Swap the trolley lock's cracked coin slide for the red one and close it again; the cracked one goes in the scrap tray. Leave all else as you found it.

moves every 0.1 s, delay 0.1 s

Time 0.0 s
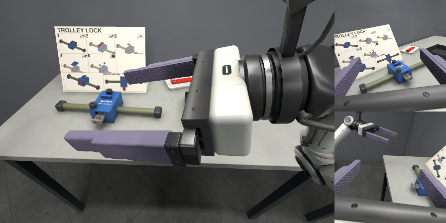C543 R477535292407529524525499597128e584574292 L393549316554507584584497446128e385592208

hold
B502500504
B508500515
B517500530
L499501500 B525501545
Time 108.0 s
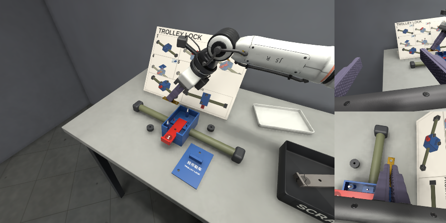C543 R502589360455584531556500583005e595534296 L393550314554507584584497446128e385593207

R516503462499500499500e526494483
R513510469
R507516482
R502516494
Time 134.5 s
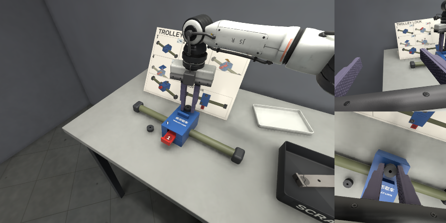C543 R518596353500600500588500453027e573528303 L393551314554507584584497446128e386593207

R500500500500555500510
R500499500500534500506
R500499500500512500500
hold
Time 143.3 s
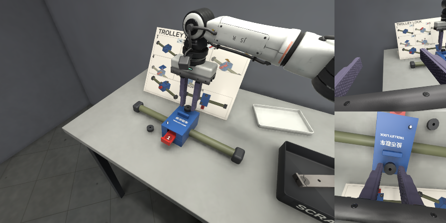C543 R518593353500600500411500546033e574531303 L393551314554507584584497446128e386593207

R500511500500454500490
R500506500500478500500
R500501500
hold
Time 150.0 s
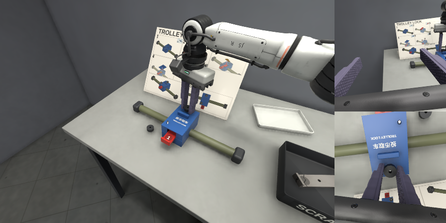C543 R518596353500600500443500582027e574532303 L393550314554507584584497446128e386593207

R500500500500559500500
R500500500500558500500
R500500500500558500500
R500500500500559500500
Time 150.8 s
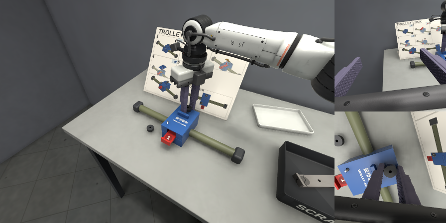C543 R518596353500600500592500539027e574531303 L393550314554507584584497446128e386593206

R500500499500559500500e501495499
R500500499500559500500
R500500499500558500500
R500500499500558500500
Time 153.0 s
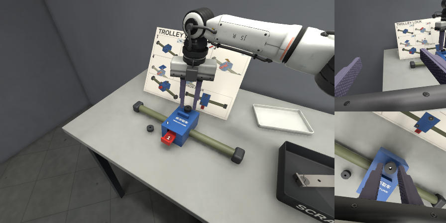C543 R518593353500600500599500489033e573529303 L393551314554507584584497446128e386593207

R500501500501442500500
R500501500501443500500
R500500500500443500500
R500500500500443500500
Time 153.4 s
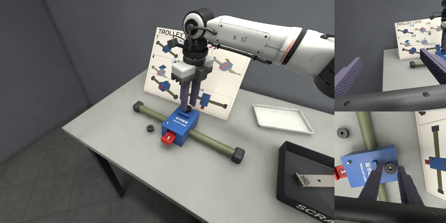C543 R518593353500600500572500569033e574530303 L393551314554507584584497446128e386593207

R500500500500443500500
R500500500500442499500
R500500500500442499500
R500500500500443500500
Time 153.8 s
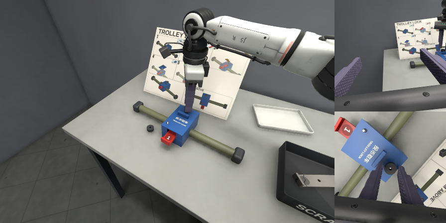C543 R518593353500600500494500600033e574531303 L393551314554507584584497446128e386593207

R500501500500443500500
R500508500500442500500
R500513500500445500487
R500510500500466500500
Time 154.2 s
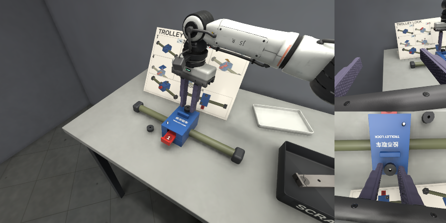C543 R518591354500600500421500561033e574528303 L393546316554507584584497446128e385589208

R500503500500488500500
hold
hold
R500500500
R500500500500504500500
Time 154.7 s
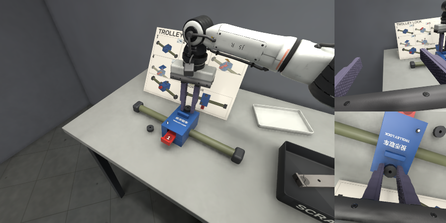C543 R518597353499600500410499543026e574534303 L393551314554507584584497446128e386593207

R500500500500523500490e498496501
R500500500500544500500
R500500500500553500500
R500500500500555500500
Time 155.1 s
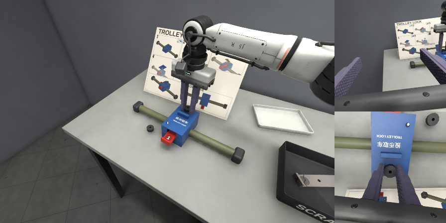C543 R518597353500600500429500571026e574533303 L393551314554507584584497446128e386593207

R500500500500555500500
R500500500500555500500
R500500500500556500500
R500500500500556500500
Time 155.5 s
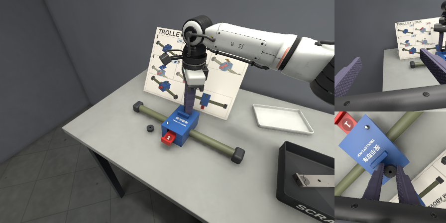C543 R518597353500600500504500600026e574532303 L393551314554507584584497446128e386593207

R500500499500555501500
R500500499500555501500
R500500499500555500500
R500500499500555500500e500494499
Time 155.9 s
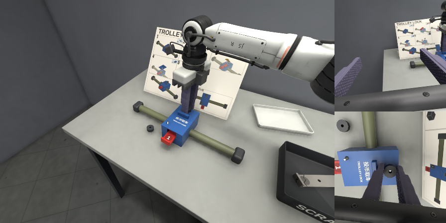C543 R518597353500600500577500564026e574532303 L393551314554507584584497446128e386593206

R500500499500555501500
R500500499500555501500
R500500499500555501500
R500500499500552501500
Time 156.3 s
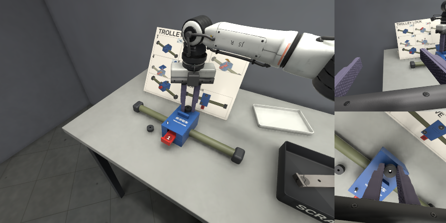C543 R518597353501600500599499487026e574530303 L393551314554507584584497446128e386593206

R499500499500533501500
hold
hold
hold
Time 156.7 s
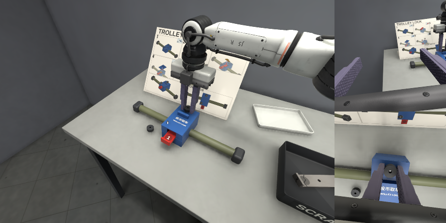C543 R518597353501600500581499441026e573530303 L393551314554507584584497446128e386593207

R499500499500509501500
R499500499500516500500
R499500499500519500500
R499500499500520501500
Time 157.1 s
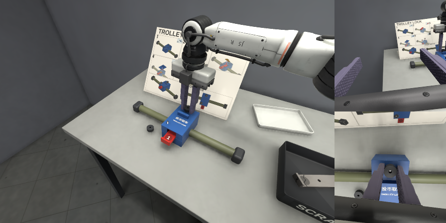C543 R518597353501600500574500433026e573530303 L393550314554507584584497446128e386593206

R499500499500520501500
R500500499500519500500
R500500499500512500500
hold
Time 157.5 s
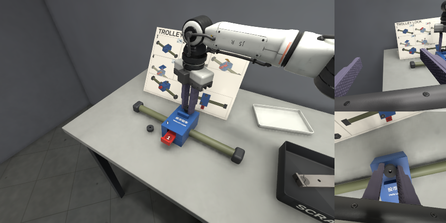C543 R518597353500600500554500416026e574529303 L393551314554507584584497446128e386593206

hold
R500500500500502500510
R500500500500502500507
hold
hold
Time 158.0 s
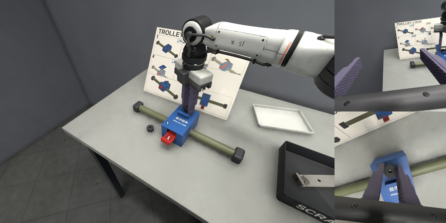C543 R518597353500600500551500414026e574529303 L393551314554507584584497446128e386593207

R500500500500498500500
R500500500500484500500
R500500500500468500500
R500500500500460500500
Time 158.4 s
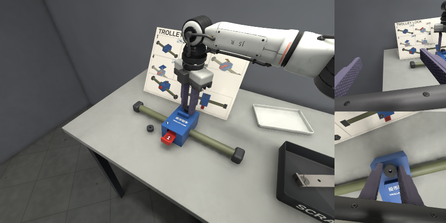C543 R518597353500600500559500419033e574529303 L393551314554507584584497446128e386593207

R500500500500462500487
R500500500500477500500
R500500500500492500500
hold
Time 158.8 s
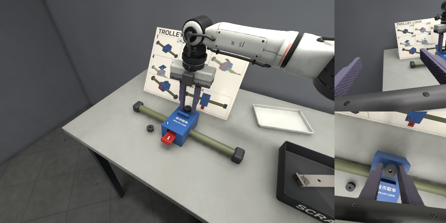C543 R518597353500600500590500457033e574530303 L393551314554507584584497446128e386593207

hold
hold
hold
hold
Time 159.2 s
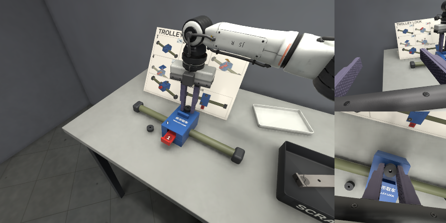C543 R518597353500600500591500458027e574530303 L393551314554507584584497446128e386593207

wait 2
R500500500500508500490
R500500500500516500500
R500500500500520500500
R500500501500521500500
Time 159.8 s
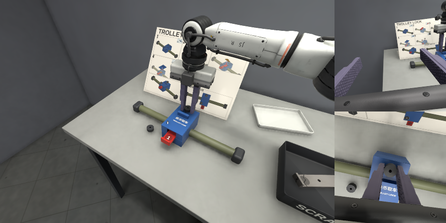C543 R518597353500600500586500449027e574530303 L393550314554507584584497446128e386593207

R500500501500520500500
R500500500500518500500
R500500500500512500500
hold
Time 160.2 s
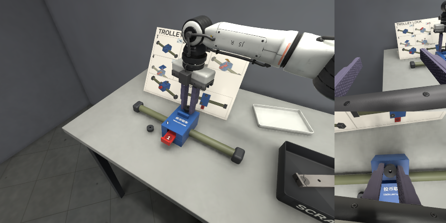C543 R518597353500600500569500427027e574530303 L393550314554507584584497446128e386593207

hold
R500500500500501500510
R499500500500501500507
hold
hold
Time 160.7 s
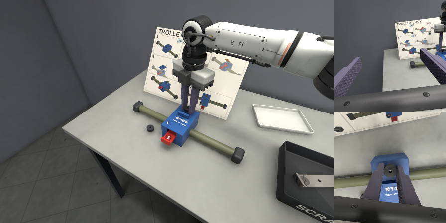C543 R518597353500600500566500425027e574530303 L393550314554507584584497446128e386593207

R500499500
R500490500
R498481499500496500505
R490479497500482500500
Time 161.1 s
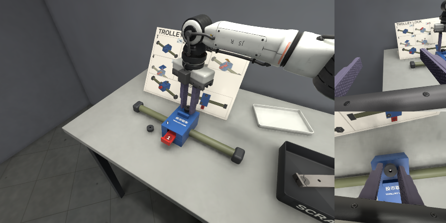C543 R518595353500600500565500424034e573529303 L393551314554507584584497446128e386593207

R483481495500467500500
R478488494500457500500
R476495493500451500500
R475501493500449500500
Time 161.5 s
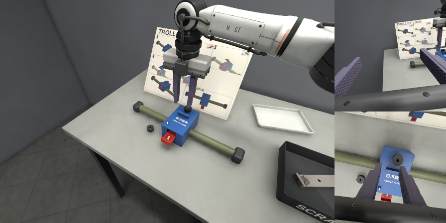C543 R511587351500600500591500459039e569526303 L393551314554507584584497446128e386593207

R475504493500448500500
R475506494500448500500
R476507494500448500500
R476509494500448500500
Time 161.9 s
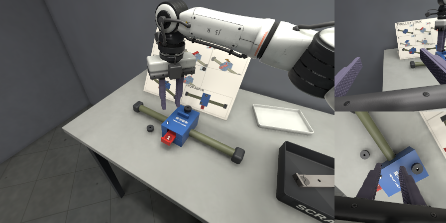C543 R500588348500600500594500535039e560527304 L393550314554507584584497446128e386593207

R477510494500448500500
R478513494500449500500
R479515494500449500500
R480518494500449501500
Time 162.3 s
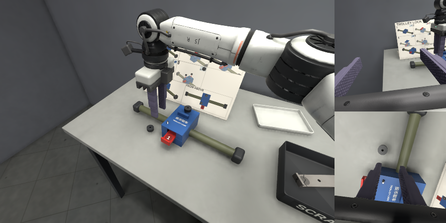C543 R490593346500600500542500591039e552530304 L393551314554507584584497446128e386593207

R482522495500453501500
R489524497500469500500
R495522499500487500500
R499512500
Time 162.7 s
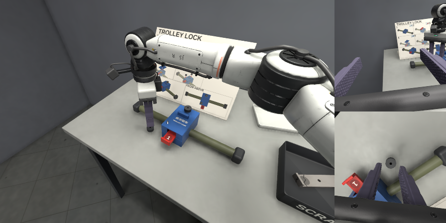C543 R483602343500600500479501598039e546535303 L393551314554507584584497446128e386593207

R500504500
R500500500501500500500
hold
R500499500500500500500
